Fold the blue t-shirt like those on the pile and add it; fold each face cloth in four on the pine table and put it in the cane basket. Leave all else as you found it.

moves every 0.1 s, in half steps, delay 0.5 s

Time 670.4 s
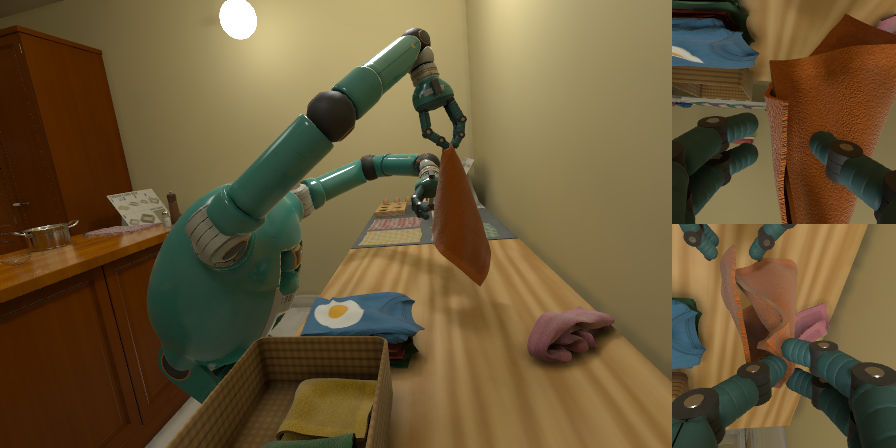C511 R562504455521595477598480505000t500494646i512507647m488508647e499483427 L556542468484542411598500482034t500526646i512475647m488475647e530516585

hold
hold
hold
hold
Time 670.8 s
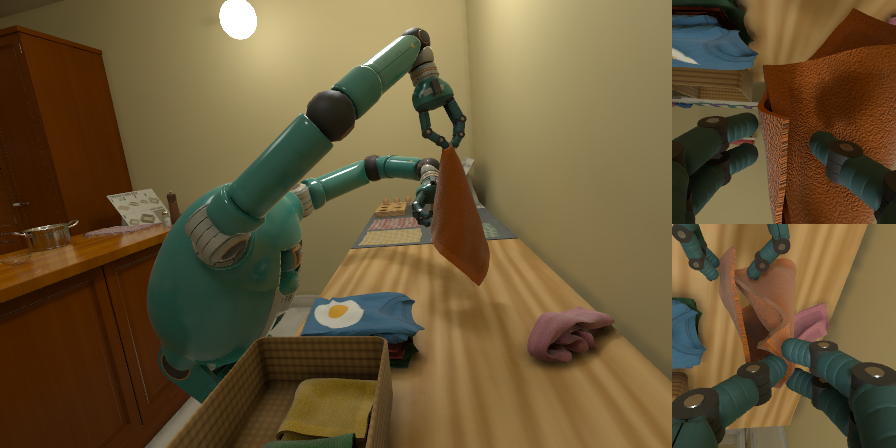C511 R562504455521595477598480505000t500494646i512507647m488508647e499483427 L555545462484542411598500482034t500526646i512475647m488475647e532517581

hold
L499500502t500498500i500502500m500503500
L497498503t500495500i500506500m500506500
L497498503t500495500
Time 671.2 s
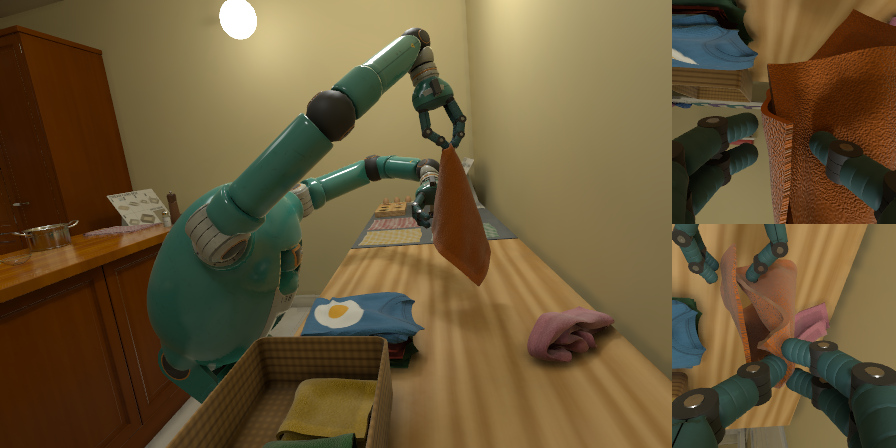C511 R562504455521595477598480505000t500494646i512507647m488508647e499483427 L555545462484542411598500482034t500526646i512475647m488475647e532517582

L497498503t500495500i500506500m500506500
Lt500495500i500506500m500506500
Lt500495500i500506500m500506500
Lt500495500i500506500m500506500
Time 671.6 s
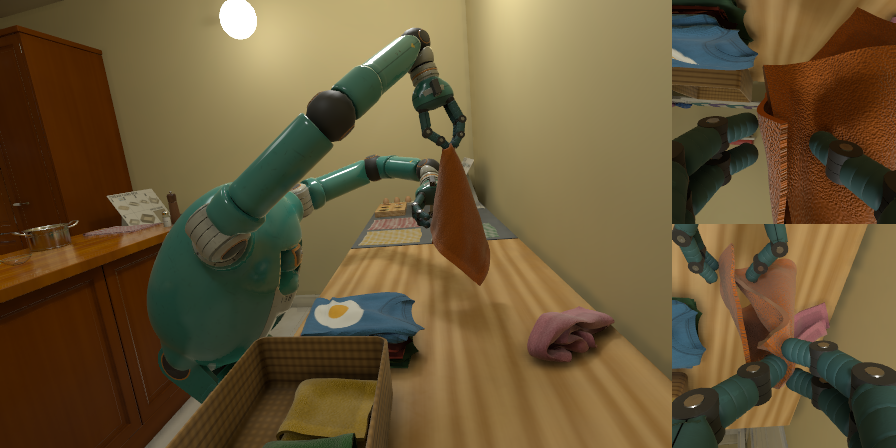C511 R562504455521595478598480505000t500494646i512507647m488508647e499483427 L555545462484542411598500482032t500525646i512476647m488476647e531517582

Lt500495500i500506500m500506500
Lt500495500i500506500m500506500
Lt500495500i500506500m500506500
Lt500495500i500506500m500506500
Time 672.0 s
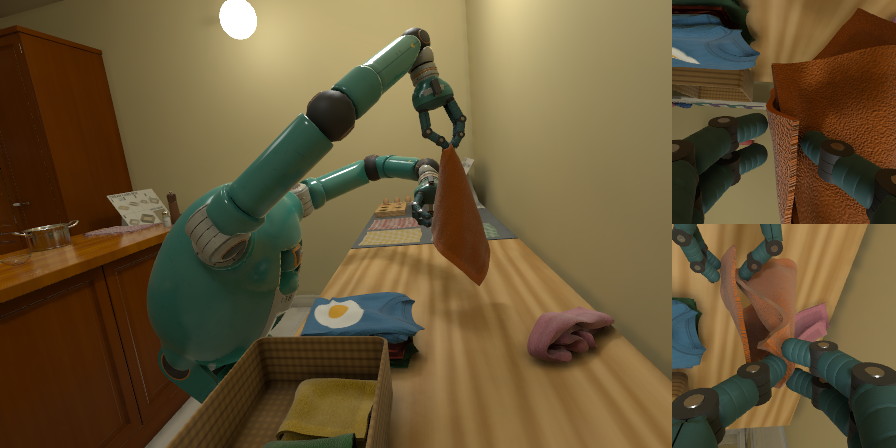C511 R562504455521595477598480505000t500494646i512507647m488508647e499483427 L554544463484542411598500482018t500519646i512483647m488483647e531516582

Lt500494500i500506500m500507500
Lt500494499i500507499m500507499
Lt500497499i500508499m500508499
Lt500491496i500508497m500509496
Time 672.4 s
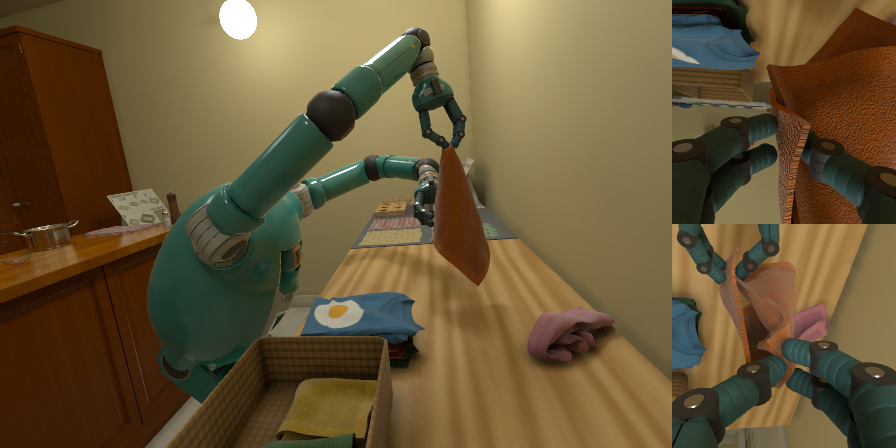C511 R562504455521595477598480505000t500494646i512507647m488508647e499483427 L554544463484542411598500482006t500513646i512490647m488490647e531516582

Lt500484492i500512494m500513493
Lt500478489i500515492m500516491
Lt500479490
hold
